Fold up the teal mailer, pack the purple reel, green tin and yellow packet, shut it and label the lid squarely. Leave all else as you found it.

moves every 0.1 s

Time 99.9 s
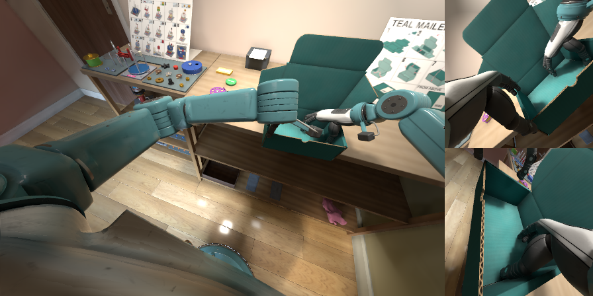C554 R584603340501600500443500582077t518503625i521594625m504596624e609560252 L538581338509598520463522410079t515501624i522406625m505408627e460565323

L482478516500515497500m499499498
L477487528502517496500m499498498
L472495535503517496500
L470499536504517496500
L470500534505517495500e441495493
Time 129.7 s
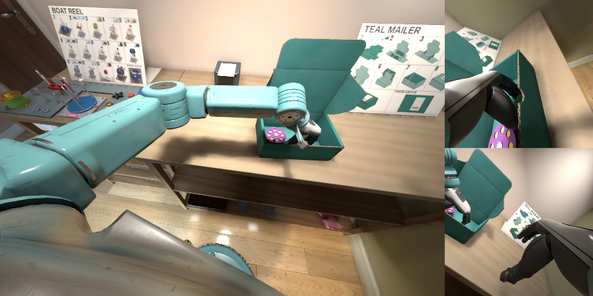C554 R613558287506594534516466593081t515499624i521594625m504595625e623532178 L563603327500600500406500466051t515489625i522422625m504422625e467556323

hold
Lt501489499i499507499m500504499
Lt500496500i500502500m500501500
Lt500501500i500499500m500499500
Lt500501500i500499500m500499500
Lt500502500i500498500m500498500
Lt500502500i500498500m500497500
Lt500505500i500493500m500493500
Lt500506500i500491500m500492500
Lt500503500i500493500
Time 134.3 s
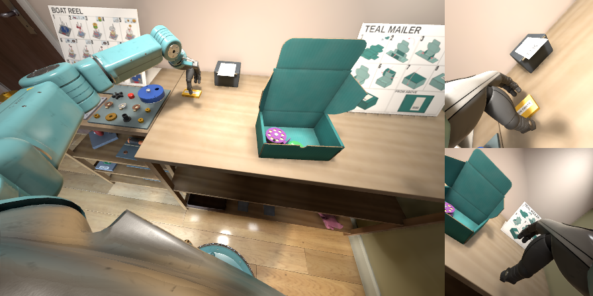C554 R613558287506594534516466593081t515499624i521594625m504595625e623532178 L467593403500600501475501403069t515495625i522411626m504411626e414548323

L483517521499494500500
L494506508
hold
hold
L500506500t500498500i500502500m500503500
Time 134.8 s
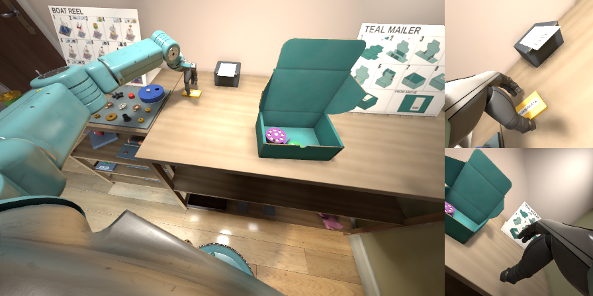C554 R613558287506594534516466593081t515499624i521594625m504595625e623532178 L463598408500600500480500402069t515495625i522411626m504412626e417549324

L500513501500499500500t500496500i500505500m500505500
L500516502500498500500m500505500
L500514502500498500500t500496500i500505500m500505500
L499509501t500496500i500505500m500505500
Li500505500m500505500
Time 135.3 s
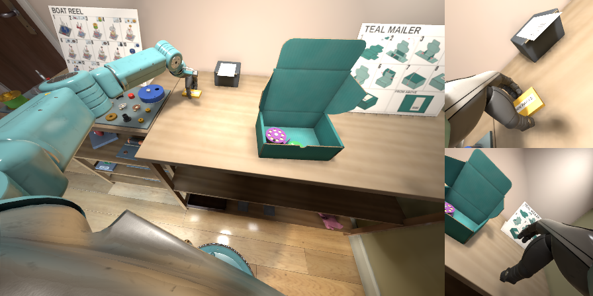C554 R613558287506594534516466593081t515499624i521594625m504595625e623532178 L462604409500600500483500401056t515490625i522419626m504419626e418552324

Lt500496500i500505500m500505500
Lt500496500i500505500m500506500
Lt500496500i500505500m500506500
Lt500496500i500505500m500506500
Lt500501500i500506500m500501500
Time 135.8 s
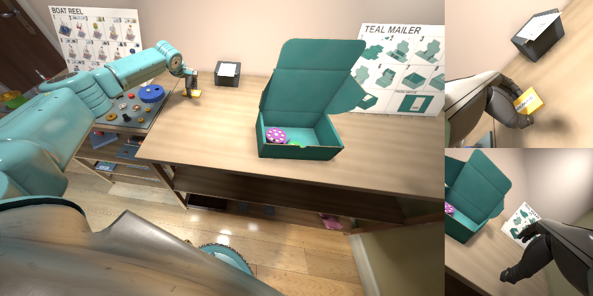C554 R613558287506594534516466593081t515499624i521594625m504595625e623532178 L463604409500600500483500402046t515487625i521425626m504426626e418552324

Li500506500
Lt500496499i500502499m500502499
L501498500t501489499i499502499m500504499
L501486500t501485499i499504499m500505499
L500474500t501488499i499506499
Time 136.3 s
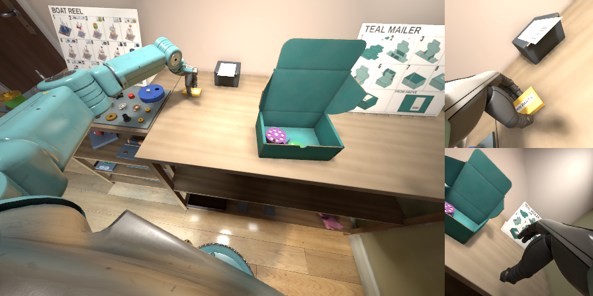C554 R613558287506594534516466593081t515499624i521594625m504595625e623532178 L463600409500600500483500402043t515485625i521427625m504427626e418551324

L499479500t500488499i500507499m500506499
Lt500489499i500508499
L500500500
L500500500
L502497497
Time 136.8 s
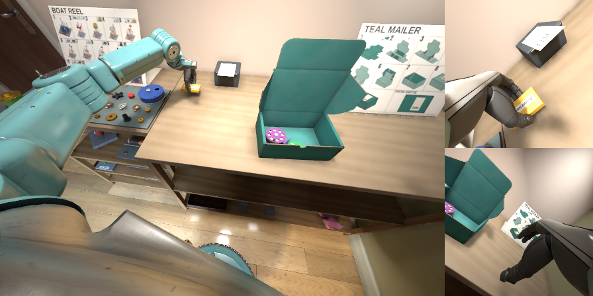C554 R613558287506594534516466593081t515499624i521594625m504595625e623532178 L463596409500600500483500402043t515486625i521428626m504427626e418549325

L511485487501504500500
L521473476502508501500
L528467469502510501500e489487497
L530468467501510501500
L531471467500510500500
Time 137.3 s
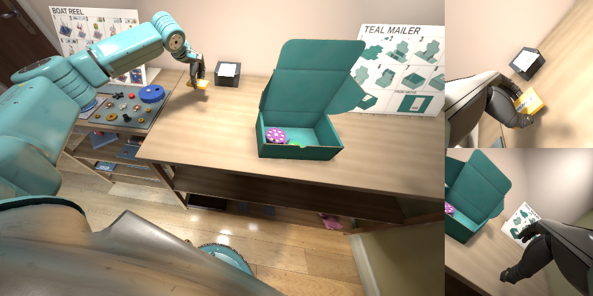C554 R613558287506594534516466593081t515499624i521594625m504595625e623533178 L474584397499600503470503405043t515486625i521428626m504427626e413545324

L532473466500511500500
L532473465500511500500
L532474465499511500500
L531474465498511500500
L530473465498512500500e509487504
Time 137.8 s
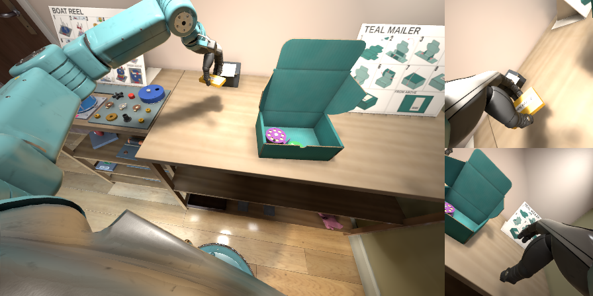C554 R613558287506594534516466593081t515499624i521594625m504595625e623533178 L492568377500600502450502413043t515486625i521428626m504428626e416541325

L526471465497513499500
L525469464497513499500
L524467464497513500500
L524468465497513500500
L526471465497513500500
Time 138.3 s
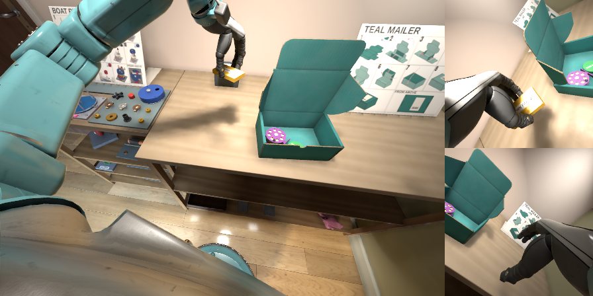C554 R613558287506594534516466593081t515499624i521594625m504595625e623533178 L505552358500600498431499428043t515486625i521428626m504428626e422533327

L530475465497512500500
L535482466498512500500e526486504
L539489467500511499500
L543498470501510500500
L545505473501509500500
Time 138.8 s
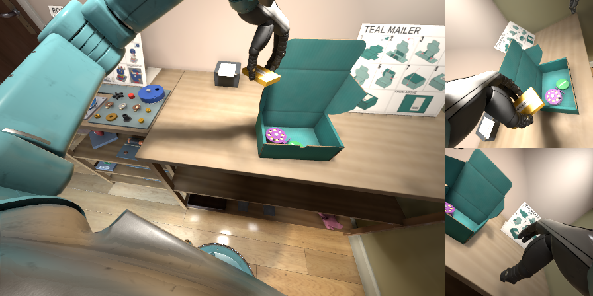C554 R613558287506594534516466593081t515499624i521594625m504595625e623533178 L526546341499600497418498443043t515486625i521428626m504428626e438528329

L547512477502508500500
L547517481504507499500t499488498
L546521486505507499500
L546525490505506500500
L545529495506506500500e535508493
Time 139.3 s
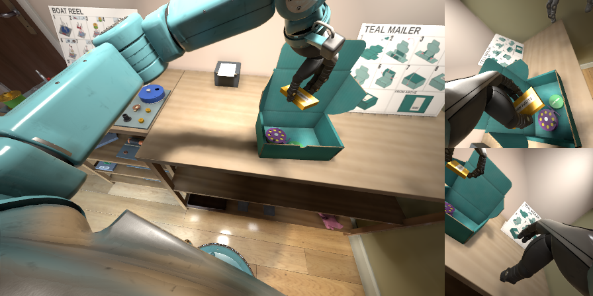C554 R613558287506594534516466593081t515499624i521594625m504595625e623533178 L550556333499600504411501454043t514486624i521428626m504427626e458530328

L543531500506506499500
L540534506507506499500
L538536510508506499500
L536537514509506499500
L532534516508505499500
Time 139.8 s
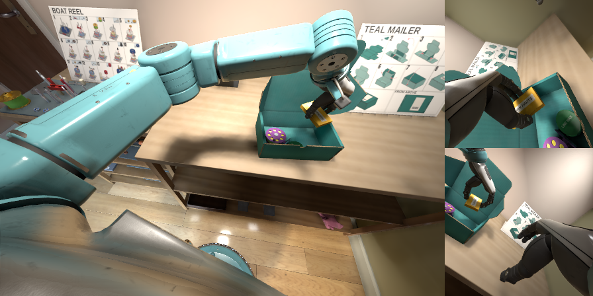C554 R613558287506594534516466593081t515499624i521594625m504595625e623533178 L571575338500598518407507465043t514486624i521428626m504427626e475538323

L520522511505503500500
L507509505
L500501502501500499500
hold
hold
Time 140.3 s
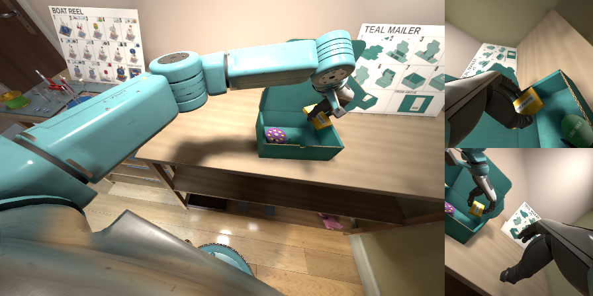C554 R613558287506594534516466593081t515499624i521594625m504595625e623533178 L574579340501598521406508467043t514486624i521428626m504427626e479541320

L500514501497500500500
L499528502493500500500
L499537503490500501500t501488499i500506499m500505498
L500538502489500501500e503517496
L501535501490500500500
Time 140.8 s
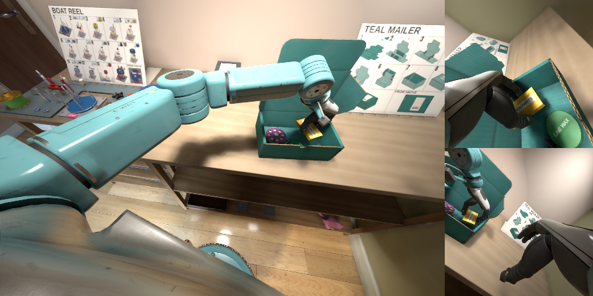C554 R613558287506594534516466593081t515499624i521594625m504595625e623532178 L574594340500600506406502466043t514486624i521428626m504427625e480548319

L500530502492500500500
L500523501495500500500
L500515500e501504498
L500507499e500499500
Le500498501
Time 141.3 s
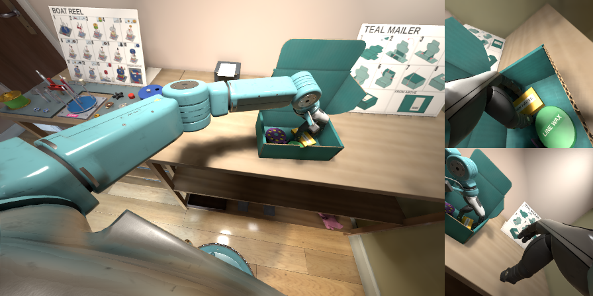C554 R613558287506594534516466593081t515499624i521594625m504595625e623533178 L574603340500600500406500466043t514486624i521428626m504427625e481552318

hold
hold
L500500500t501491499i500504499m500504499
Lt500497500i500501500m500501500
Lt500501500i500499500m500499500
Lt500501500i500499500m500499500
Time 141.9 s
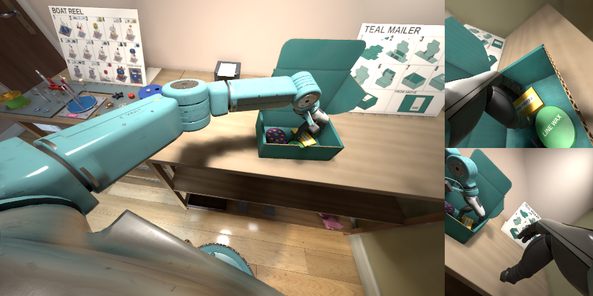C554 R613558287506594534516466593081t515499624i521594625m504595625e623532178 L574603340500600500406500466046t514487625i521427626m504426626e481552318

Lt500502500i500498500m500498500
Lt500502500i500498500m500498500
Lt500505500i500493500m500493500
Lt500503500i500493500m500493500
Lt501500500
Lt501497500m500496500
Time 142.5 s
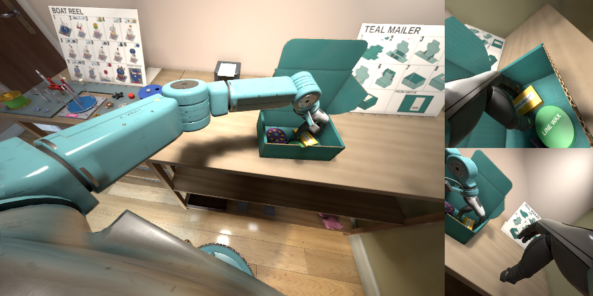C554 R613558287506594534516466593081t515499624i521594625m504595625e623533178 L574603340500600500406500466057t515491625i521419626m504418626e481552318

Lm500499500
hold
L500498500
L500491500
L500482500502500500500
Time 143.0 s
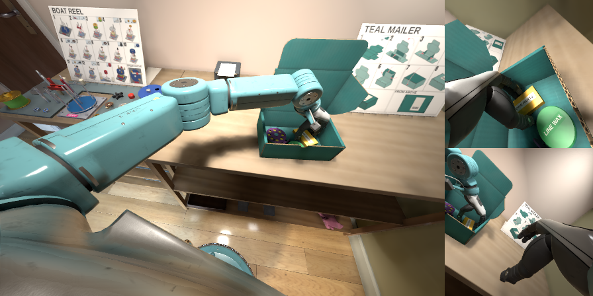C554 R613558287506594534516466593081t515499624i521594625m504595625e623533178 L574602340500600500406500466055t515488625i521419626m504418626e481552318

L500471499506500500500
L500463498510500500500
L500458498513500499500
L500459498513500499500
L500473498508500500500
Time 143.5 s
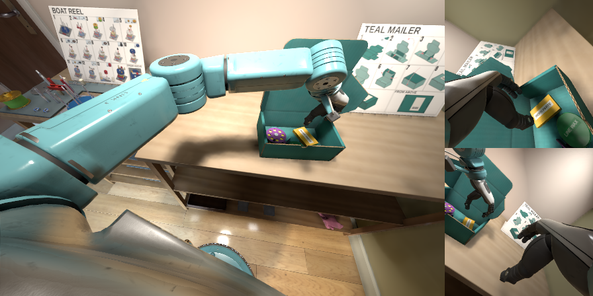C554 R613558287506594534516466593081t515499624i521594625m504595625e623533178 L574581340501598520406508467055t515488625i521419626m504418626e479542321

L500490499503500500500
hold
hold
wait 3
L500501500
hold
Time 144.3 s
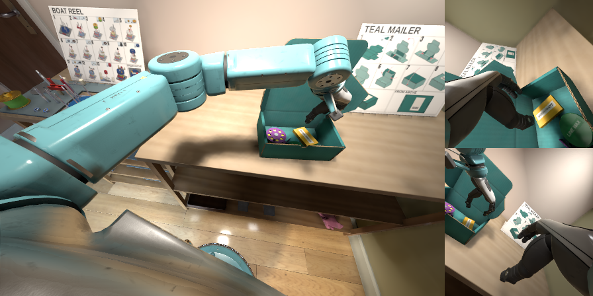C554 R613558287506594534516466593081t515499624i521594625m504595625e623533178 L574580340501598521406508467055t515488625i521419626m504418626e479541321

hold
hold
R514501493503495500500t500495500i500505500m500505500 L491488482504496494500t500505500i500494500m500495500e485494508
R529501486505490500500t500490499i500510499m500511500 L483476464507492488500t500511500i500488500m500489500
R536499482507489499500t500490499i500510499m500511500 L478471456508491485500t500516500i500485500m500484500
R537500483508489499500e489495482 L480474459507491486500t500514500i500483499m500483500
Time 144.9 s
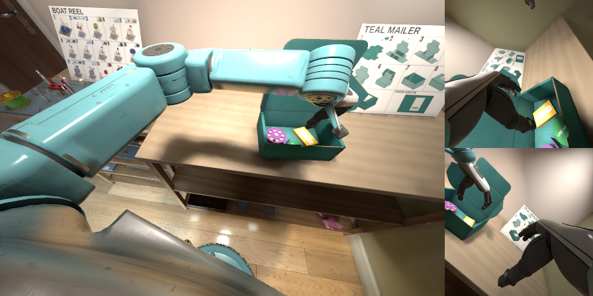C554 R620558284502592538507461592095t515492624i521602625m504602625e619526170 L570574331511595528410521461070t515495625i521410626m504410626e471539325

R538501484508489498500e494509488 L487483474504494491500t500514498i500487498m501486499
R536500484508489498500e498515494 L496493489
R523500490505492499500
R508500497 L500500500500500500500m500499500
hold
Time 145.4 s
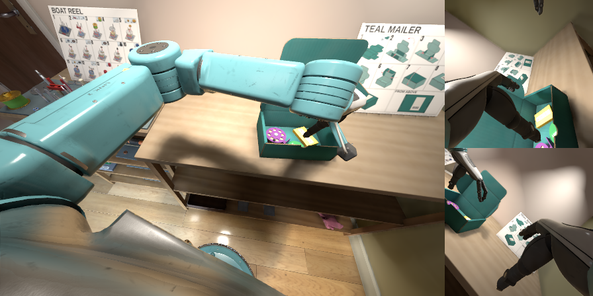C554 R636558277497587549492451587096t515488623i521606624m504606625e617530166 L566568322519592534416533457096t515512623i521398625m504394625e469538325

hold
hold
hold
B499499501
B497493506
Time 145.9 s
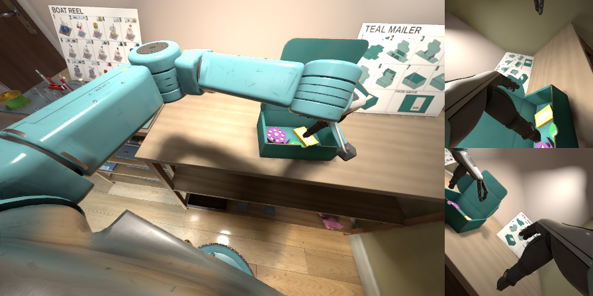C554 R636558277497587549492451587096t515488623i521606624m504606625e617530166 L566568322519592534416533457096t515512623i521398625m504394625e470538325

B494481517
B490467529
B486455539
B483448545
B483445548
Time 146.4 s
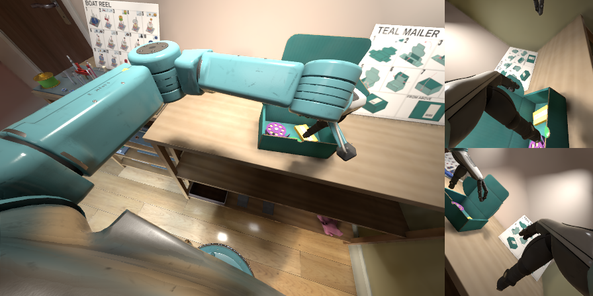C554 R636558277497587549492451587096t515488623i521606624m504606625e614530166 L566568322519592534416533457096t515512623i521398625m504394625e469538328

B484447546
B486453541
B488463533
B492476522
B497490510
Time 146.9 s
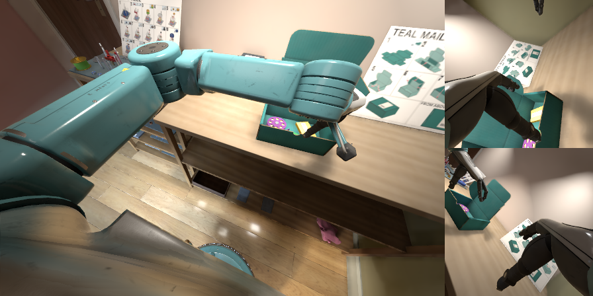C554 R636558277497587549492451587096t515488623i521606624m504606625e616530167 L566568322519592534416533457096t515512623i521398625m504394625e469538326

hold
hold
L500500500
hold
hold
hold
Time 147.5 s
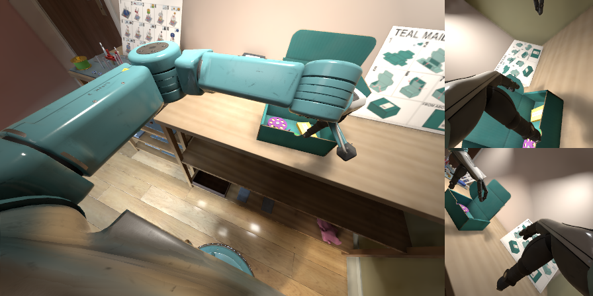C554 R636558277497587549492451587096t515488623i521606624m504606625e617530166 L566568322519592534416533457096t515512623i521398625m504394625e469538325

hold
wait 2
R496498519504494499500 L497487513503496494500
R491496537508488499500 L494474526506493489500
R489495546509485499500 L491470533507492486500
R490494546510485499500 L490471532507491486500
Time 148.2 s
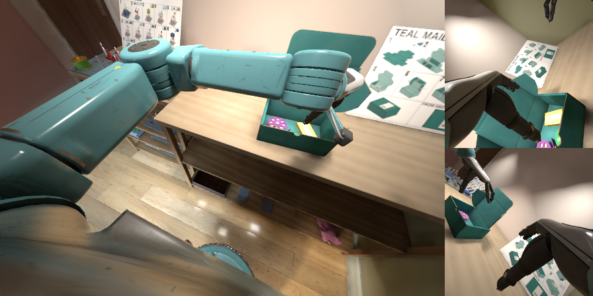C554 R633556290490583555479444580096t515488623i521606624m504606625e623535177 L564559331528587542425547453096t515512623i521398625m504394625e465538326

R490494546510485499500 L490471531507491486500
R490495546510485499500 L491470533508491486500e485497504
R489495546510485498500 L493470535508492486500
R489495546510485498500e503521556 L496471535508492486500
R490495546510486498500e498526562 L498478535508492486500
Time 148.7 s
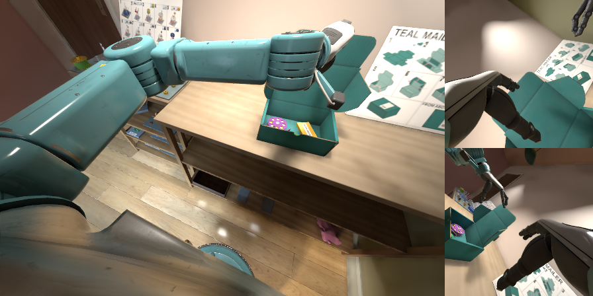C554 R627553315475572565457432559096t515488623i521606624m504606625e628543205 L561543349541571558447570451096t515512623i521398625m504394625e458538328

R491496546509486499500e490526566 L498487538508491486500
R492495545509486499500e483519571 L497500540507491487500
R492496542509487499500e477507571 L496509539506492488500
R493498527506492499500 L497509526505496492500
R496500511502497500500
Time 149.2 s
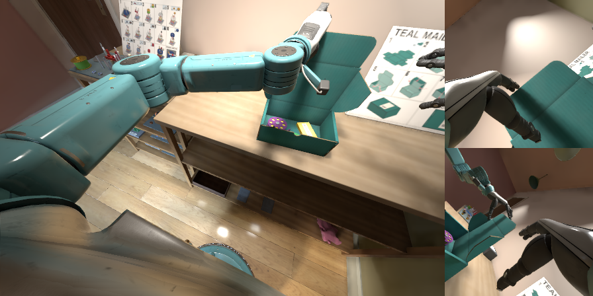C554 R621550336460562568445425537096t515488623i521606624m504606625e620550237 L559542368545554571470584455096t515512623i521397625m504394625e457545328

L500500500501500499500
hold
hold
hold
hold
hold
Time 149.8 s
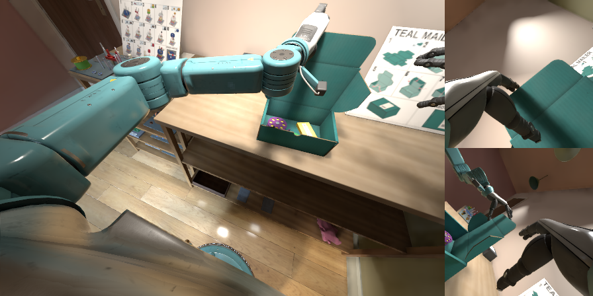C554 R621551336460562568445425537096t515488623i521606624m504606625e620550239 L559542368546553571471585455096t515512623i521397625m504394625e457546328

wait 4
L499505497
L497510492500499500500
L495510486
L493506481499500500500
L492506478498500501500e495502501
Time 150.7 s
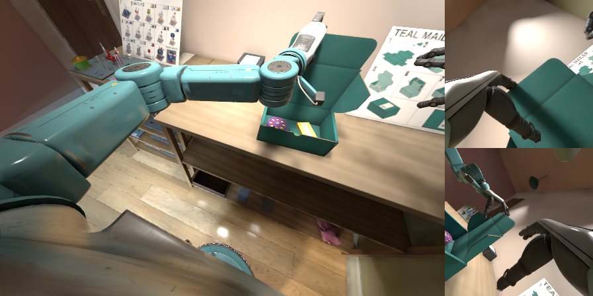C554 R621551336460562568445425537096t515488623i521606624m504606625e620550239 L557545363545553571472585455096t515512623i521395624m504394625e456549328

L492506476i500498499e496501501
L491509474498500502500e497503500
L490512472497500502500e498506499
L490517471496500503500e500508499
L490521471496500504500i500501500e501510498
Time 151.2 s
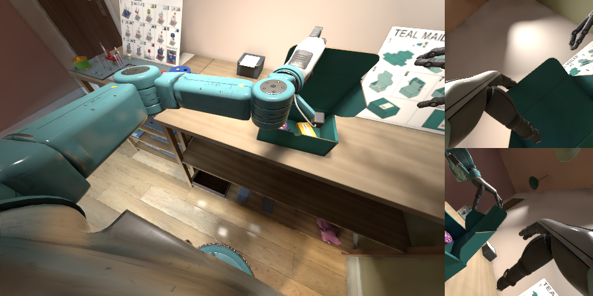C554 R621550336460562568445425537096t515488623i521606624m504606625e620550239 L552548348545557569470582452096t515512623i521392623m504394625e455550328

L491526472495500504500i500502501e502512497
L492531474494500505500e503513496
L494534479491500506500i500504501e504513496
L496532485489500508500i500505502
L501529498488500508500
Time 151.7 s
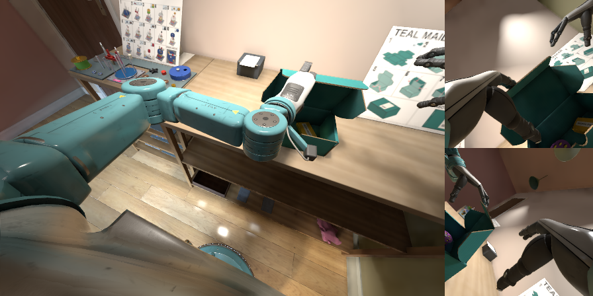C554 R621551336460562567445425537096t515488623i521606624m504606625e620550239 L548562336540568562464574443096t515512623i521391623m504391624e456556326

L504526510488500508500i500505502
L504518511492500506500i500505502m500505501
Li500501500m501508502
Li500498499m500510502
Lm500509502
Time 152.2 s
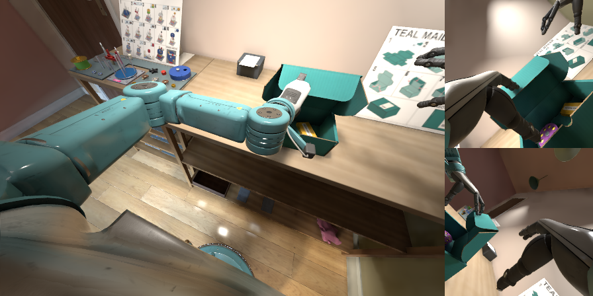C554 R621550336460562568445425537096t515488623i521606624m504606625e620550239 L549569338535576555459565436096t515512623i521399626m504391624e455558326

Lm500508502
L500493500498500501500m500507502
R500500500 L499473497496500502500e506481504
L496457498496500502500e506472505
L492452504497500502500m500501500e499471506
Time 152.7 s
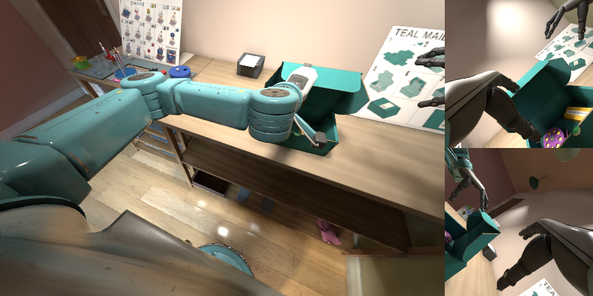C554 R621550336460562568445425537096t515488623i521606624m504606625e620550238 L548559337533578552458562434096t515512623i521398626m505398626e457551327

L482460511499501500500e484479506
L468475516500502499500m500496499e463490506
R492501504499500499500 L458493519501503498500m500496499e447501503
R475502512499499498500 L457511521501503498500m500496499e441510498
R461504518498499497500 L463527523500503500500
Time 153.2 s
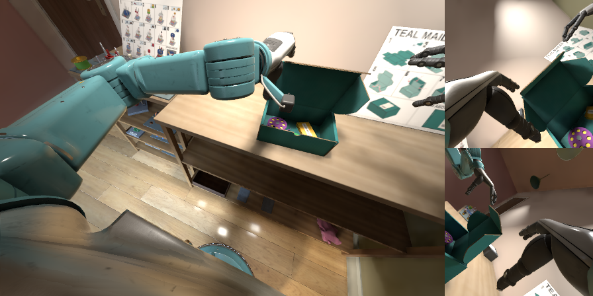C554 R617551338461563567444426537096t515488623i521606624m504606625e620551239 L532549345537578551456563435096t515512623i521398626m504395625e437548329

R455505520 L472537524499503501500
R455504520498499498500 L481543523499503501500
R456504520498499497500 L488548522499504502500
R465503516e495499509 L493541518499503502500e482512491
R482502508 L497522509
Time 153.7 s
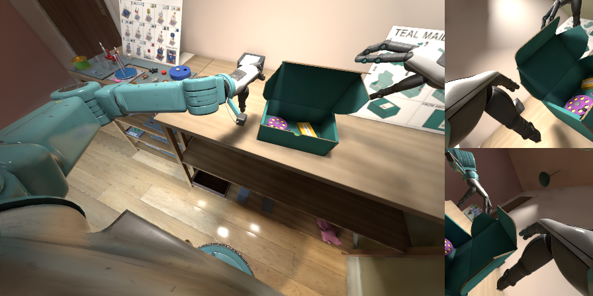C554 R595553348463567564440430539096t515488623i521606624m504606625e617554242 L522571356537580547451560437096t515512623i521398625m504394625e419557323

hold
R500500500 L500500500
hold
hold
hold
hold
